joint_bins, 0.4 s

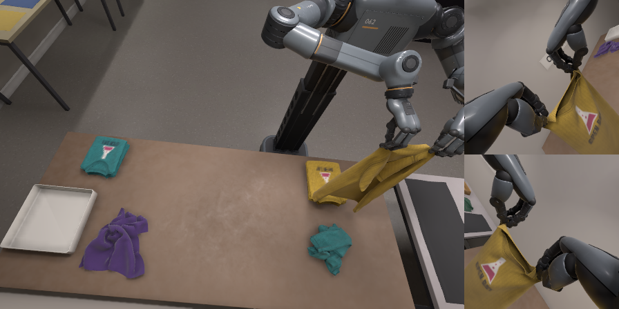R joints 80 66 -76 130 41 -68 74, 561 -40 553, 25 -3 -97, 91 34 22, 0, tips 16 47 120, 24 53 123, 6 58 125, -13 51 121. L joints 34 46 -25 129 40 -79 28, 569 107 553, 24 -5 -97, -84 50 -23, 0, tips 16 -44 122, 24 -57 125, 6 -56 125, -13 -49 121. Torso joints 931. Base. Camera 955 -547 1085, -49 4 -87, -6 100 7

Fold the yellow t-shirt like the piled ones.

129 141 127 124 143 152 106 0 128 128 128 128 128 128 128 128 128 128 128 128 139 121 117 125 118 113 147 0 128 128 128 128 128 128 128 128 128 128 128 128 127 128 128 128
